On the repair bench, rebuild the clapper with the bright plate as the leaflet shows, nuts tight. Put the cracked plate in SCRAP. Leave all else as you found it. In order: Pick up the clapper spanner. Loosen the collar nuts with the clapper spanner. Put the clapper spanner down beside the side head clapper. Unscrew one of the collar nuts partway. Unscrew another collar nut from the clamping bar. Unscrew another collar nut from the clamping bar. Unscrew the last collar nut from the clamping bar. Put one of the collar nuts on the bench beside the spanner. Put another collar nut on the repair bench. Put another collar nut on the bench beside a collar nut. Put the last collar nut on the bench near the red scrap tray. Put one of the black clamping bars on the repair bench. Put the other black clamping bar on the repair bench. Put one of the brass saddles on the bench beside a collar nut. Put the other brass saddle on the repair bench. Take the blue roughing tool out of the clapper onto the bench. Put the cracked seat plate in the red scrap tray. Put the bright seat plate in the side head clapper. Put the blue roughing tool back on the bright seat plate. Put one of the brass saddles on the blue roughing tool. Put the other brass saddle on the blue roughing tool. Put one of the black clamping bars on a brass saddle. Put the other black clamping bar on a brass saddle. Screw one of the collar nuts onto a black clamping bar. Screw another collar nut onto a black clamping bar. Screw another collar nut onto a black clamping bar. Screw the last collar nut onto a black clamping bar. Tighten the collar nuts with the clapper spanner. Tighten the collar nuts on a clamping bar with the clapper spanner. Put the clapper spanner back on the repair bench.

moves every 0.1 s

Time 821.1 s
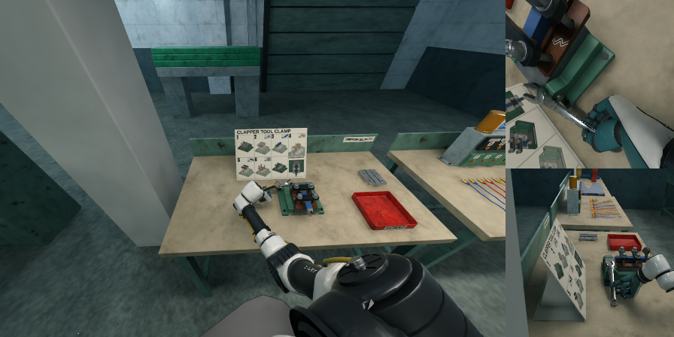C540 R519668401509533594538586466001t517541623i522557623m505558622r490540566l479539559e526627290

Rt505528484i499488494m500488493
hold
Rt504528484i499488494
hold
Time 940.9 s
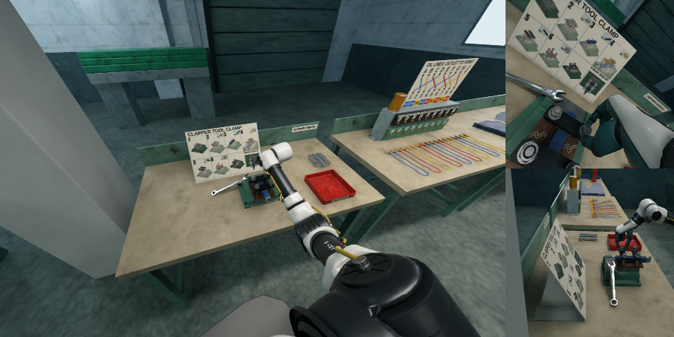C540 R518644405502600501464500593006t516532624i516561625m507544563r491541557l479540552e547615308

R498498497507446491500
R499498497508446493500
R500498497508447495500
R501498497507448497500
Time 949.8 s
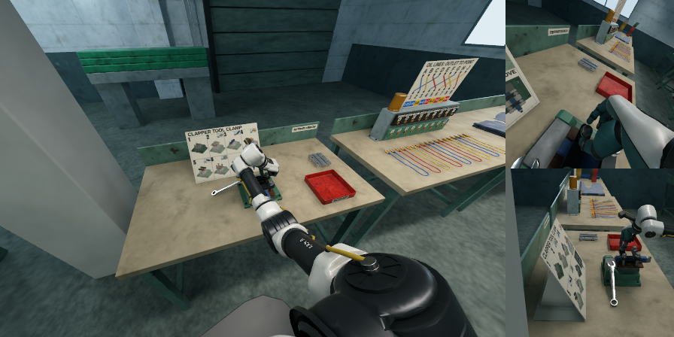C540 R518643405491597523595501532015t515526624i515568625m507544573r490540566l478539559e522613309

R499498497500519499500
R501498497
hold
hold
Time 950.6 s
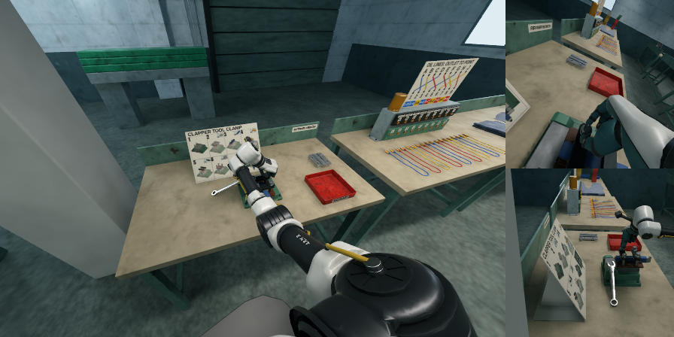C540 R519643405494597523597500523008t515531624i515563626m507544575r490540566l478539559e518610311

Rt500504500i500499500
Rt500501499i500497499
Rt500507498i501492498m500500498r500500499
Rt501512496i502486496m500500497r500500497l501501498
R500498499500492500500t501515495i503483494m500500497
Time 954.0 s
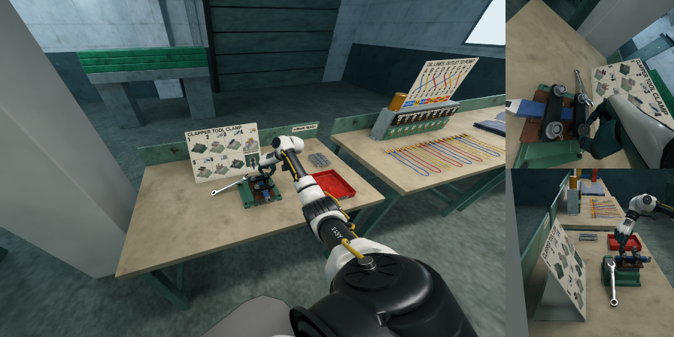C540 R518643405506598519404500528013t518527624i515566625m507545563r490543556l478542551e552606315

R498498500492553505500t499500500i500502500m500499505r500500503l500498504
R499499501492554507500t498500500m500499506r500499504l500499503
R500499501493555509500m499500506r500498507l501498505
R502499500494555510500t498500500m499500502
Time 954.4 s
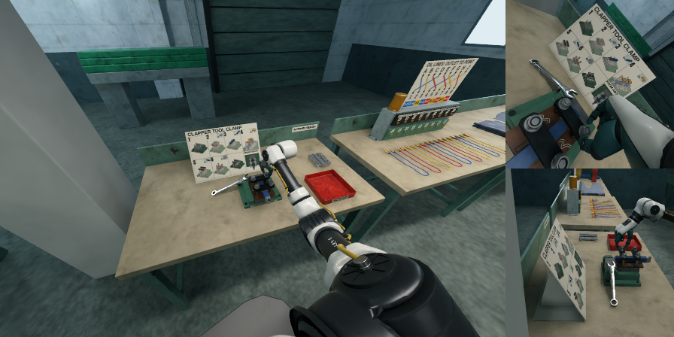C540 R518643406504600503446500584014t517526624i515568625m507544568r490541560l478540554e549613309

R502499499496556512500m500500502r500501503l500500502
R502499498498557513500m500500502r500500502l500500502
R502499497500557512500m500500502r500500502l501499502
R502499496502558510500m500500502r500499502l501499503
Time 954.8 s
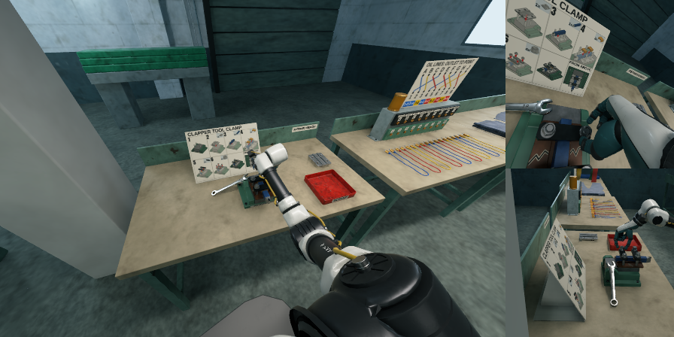C540 R518643406488599502519500598015t515526624i515568625m506544571r490541564l478539558e541618306

R500499496504558508500m500500502
R499500496504558506500m500500502
R498499496503558503500m500500502
R498499497502557501500m500500502
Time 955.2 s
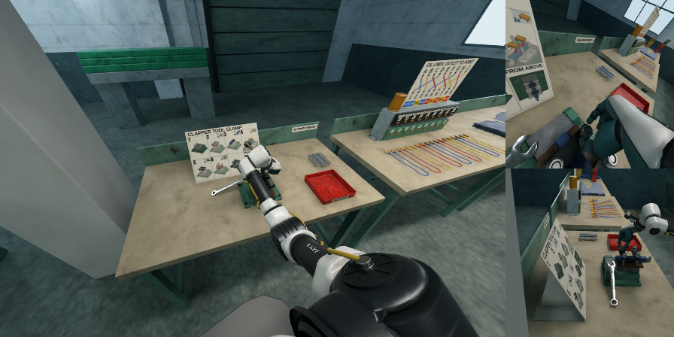C540 R519643405486597519583501556015t515526624i515568625m506544573r490540566l479539560e527616307

R497498497501541499500
R498498497500520499500
hold
hold
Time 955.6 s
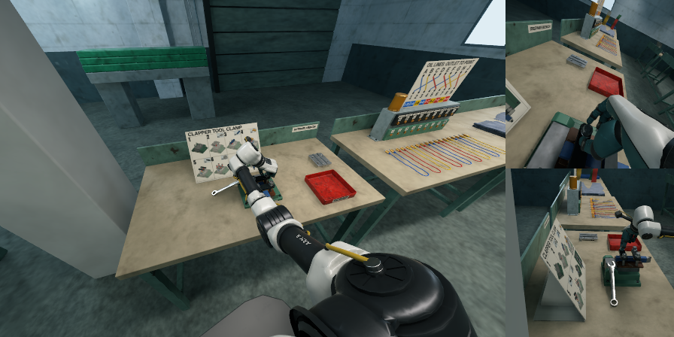C540 R519643405494597524597500523014t515526624i515568625m506544574r490540566l479539560e518610311

hold
Rt500504500i500495500
R499498499
Ri500495500
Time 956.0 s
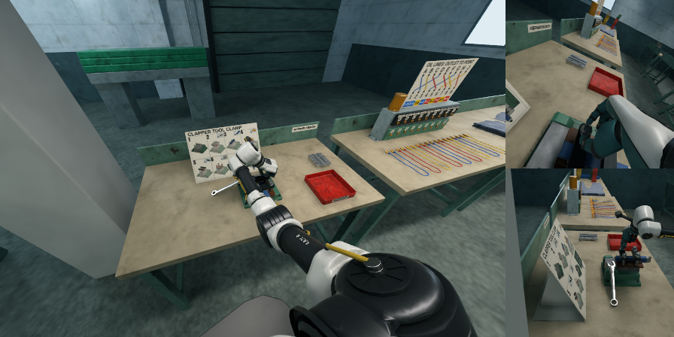C540 R518643405494597523597501523010t515529624i515565626m506544574r490540566l479539560e518609311

Rt500503500
Rt500503501i500500499
Rt500503500
Rt499500500i500498500
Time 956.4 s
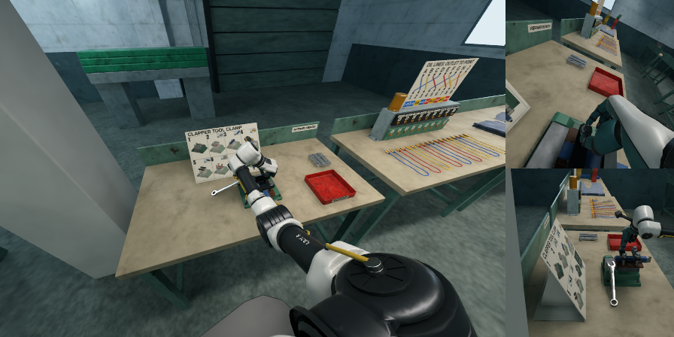C540 R518643405494597523597501523008t516531625i515564625m506544574r490540566l479539560e518609311

Rt500506498i501492499m500500499r500500499l500501499
Rt501511496i502486496m500500497r500500497l501500497
Rt501514495i502483494l501500497
R500498499500492500500m500500497r500500497l501501497
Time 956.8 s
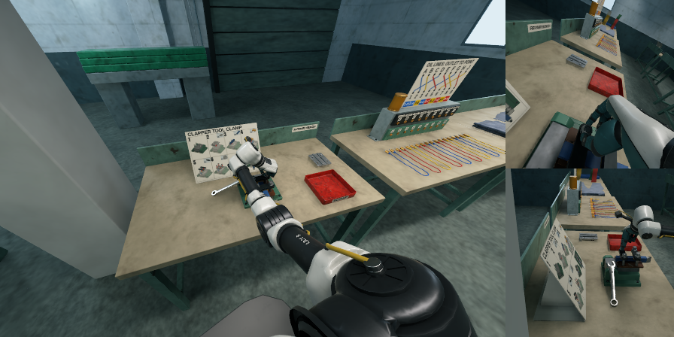C540 R518643405494597523597501523005t516533624i515562625m507544572r490540563l479539557e518609311

R501498499499471500500t501514495m500500497r500500497l501501497
R501498500498452499500m500500497
R502498501497442497500t502514496m500500497r500500497l500500498
R501497501496440495500m500500497l500500498
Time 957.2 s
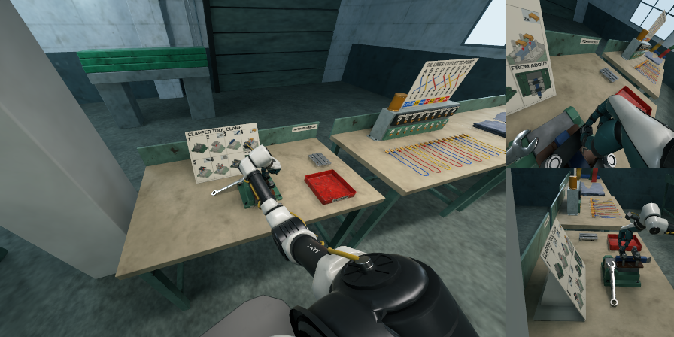C540 R519643406485598513565500576005t516532624i515561625m507544568r490540560l479540554e530617306

R500497501496440492500m500500497r500501497l500500498
R498497501497441490500
R497497501498442488500t500515495i502486496m500500497r500501498l500501499
R497498500500443488500
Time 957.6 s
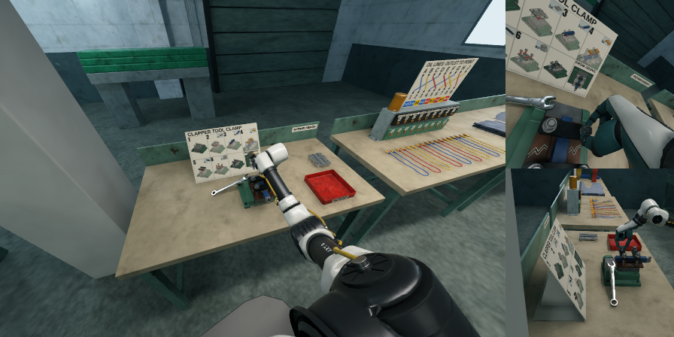C540 R518643406495600499492500600006t516532624i515561625m507544564r490541557l479540552e543617306

R497498499503444488500
R498498498506443489500m500501499r500501499l500501499
R499498498507445490500
R499498498508445492500
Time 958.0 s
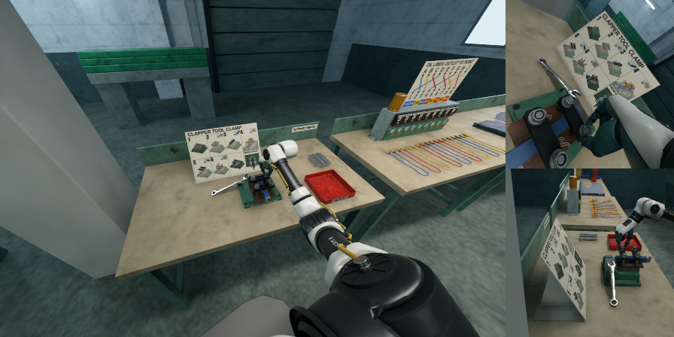C540 R518643405508599509425500567006t516531624i516560625m507545563r490542556l478542551e550612310

R500498498508447495500
R501498498507448497500
R501498498506453499500
R501498499504461500500
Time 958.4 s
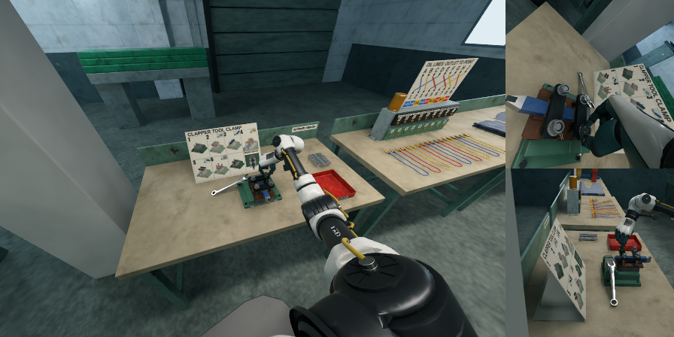C540 R518643405501597523400500506006t516532624i516560625m507545563r490542556l478542551e551604317

R501498500502467501500
R501498500501470500500
R500498499500478500500
R499498499500489500500
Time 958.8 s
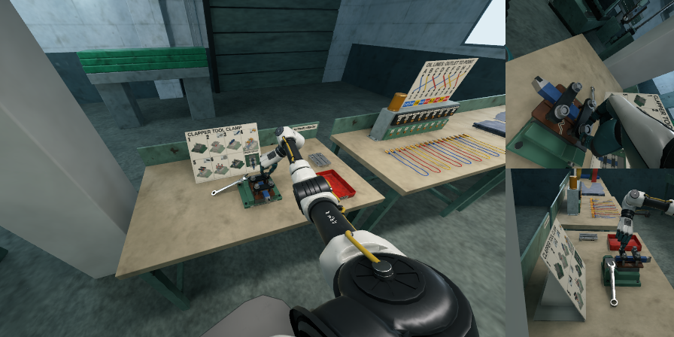C540 R518643406493597523404500471006t518532624i515561625m507545563r490542556l478542551e544593325

hold
hold
R499498499500505500500t497514496i502488496r500501500
R499498499499512499500t499506498i501494498
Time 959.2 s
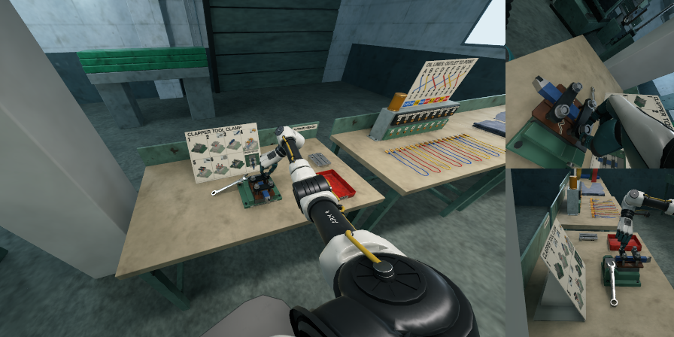C540 R518643406493597523404499473006t517532624i516561625m507545563r490543556l478542551e544592326

R499498499498524499500t500499500i500501500r500499500
R498498499498534499500t500497500i499502500r500499500
R498498499497542500500t500496500i500504500
R498498499495547501500t500496500i500504500
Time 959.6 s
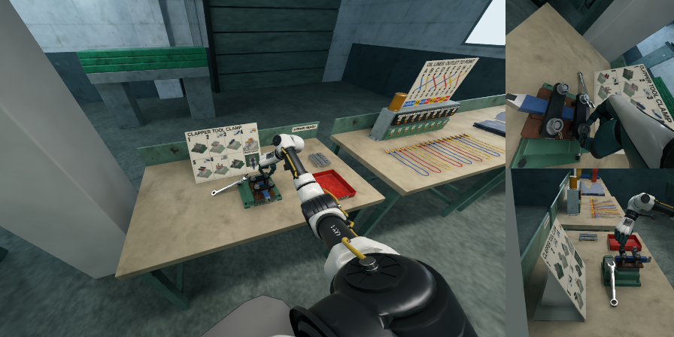C540 R518643406504598520402500520011t518528624i515564625m507545563r490542556l478542551e551604317

R498498499493551503500t500498500i500504500m500500501r500500501l500500501
R498498500492553505500t499499500m500499505r500500503l500499503
R499498500492554507500t498499500m500500506r500499504l501497504
R501498501493554509500m500499504r500497504l501498505
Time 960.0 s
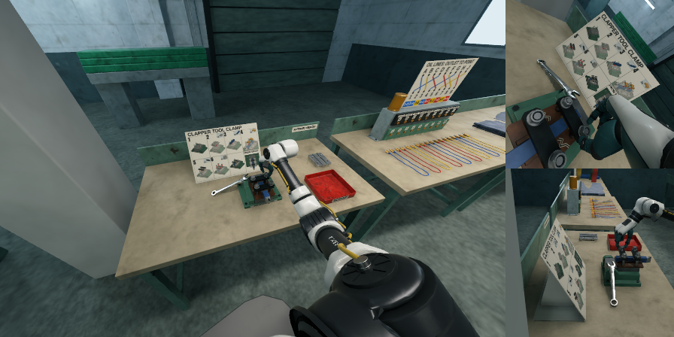C540 R518643406506600505439500579014t516527624i515567625m507545568r490541560l479539554e550612311

R502499500494555510500m499500502r500499505l500500503
R502499499496556511500m499500502l500500503
R502499498498558512500r500501503l500500503
R502500497501557512500m500500502r500500502l500500502
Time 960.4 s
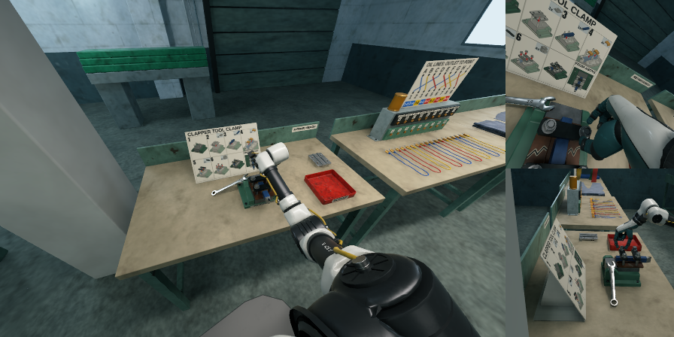C540 R518643406490599501510500599015t516526624i515568625m506544570r491540564l478539558e543617307

R501500496502558511500m500500502r500500502l500500502
R500500495504558508500m500500502
R499499496504558505500t499500500m500500502
R498499496503558503500m500500502
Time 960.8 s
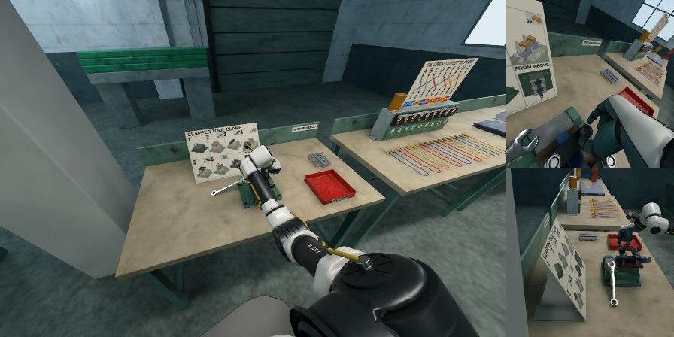C540 R518643405484598515571500571015t516526624i515568625m506544572r490540566l478539560e530618305

R498498497502556501500m500500502
R498498497501541500500
R499498497500520499500
hold
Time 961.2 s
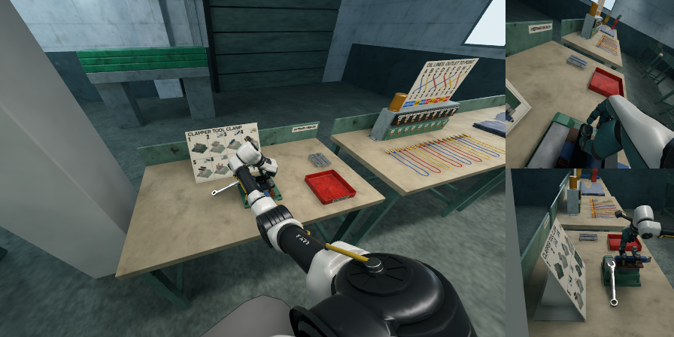C540 R519643405494597524597500522015t515526624i515568625m506544574r490540566l478539560e519610311

hold
hold
Rt500504500i500495500
hold
